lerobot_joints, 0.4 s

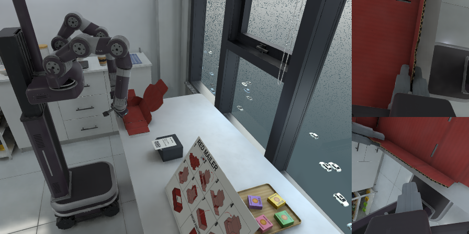R joints 19 57 22 113 -95 -36 40, 313 -135 95, -3 63 -78, 54 -65 -54, 0. L joints -8 37 72 69 -84 -30 2, 337 38 38, 1 -50 -87, -100 -1 0, 7. Torso joints 786. Base. Camera 226 -1389 838, 29 80 -53, 94 -33 1
{"right_j1.pos": 18.5, "right_j2.pos": 57.4, "right_j3.pos": 21.7, "right_j4.pos": 113.3, "right_j5.pos": -95.3, "right_j6.pos": -36.2, "right_j7.pos": 39.8, "right_grip.pos": 0, "left_j1.pos": -8.0, "left_j2.pos": 36.9, "left_j3.pos": 72.2, "left_j4.pos": 69.3, "left_j5.pos": -83.5, "left_j6.pos": -29.8, "left_j7.pos": 2.4, "left_grip.pos": 8, "t1.pos": 785.8, "forward.pos": 0.0, "left.pos": 0.0, "turn_left.pos": 0.0}

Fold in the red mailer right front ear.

{"right_j1.pos": 26.8, "right_j2.pos": 65.2, "right_j3.pos": 17.7, "right_j4.pos": 112.5, "right_j5.pos": -99.0, "right_j6.pos": -39.2, "right_j7.pos": 64.5, "right_grip.pos": 0, "left_j1.pos": -8.0, "left_j2.pos": 37.1, "left_j3.pos": 72.0, "left_j4.pos": 69.4, "left_j5.pos": -83.8, "left_j6.pos": -29.9, "left_j7.pos": 2.6, "left_grip.pos": 0, "t1.pos": 785.7, "forward.pos": 0.1, "left.pos": 0.1, "turn_left.pos": 0.0}
